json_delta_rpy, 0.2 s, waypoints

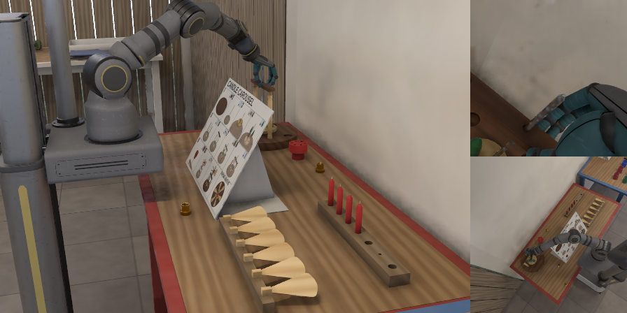R 574 366 206, 1 14 -99, 100 5 1, 17, tips 13 26 104, 19 56 105, 5 56 105. Base. Camera 56 -1379 594, 22 92 -34, 97 -24 -2

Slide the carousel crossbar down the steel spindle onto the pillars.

{"arm": {"position": {"x": -0.3, "y": 0.2, "z": -5.8}, "grip": 0.03, "thumb": {"thumb_x": 2.0, "thumb_y": 16.1, "thumb_z": -5.2}, "index": {"index_x": -0.9, "index_y": -8.4, "index_z": -2.0}, "middle": {"middle_x": -0.5, "middle_y": -7.7, "middle_z": -3.0}}, "base": {"forward": 0.0, "left": 0.1, "turn_left": 0.0}}
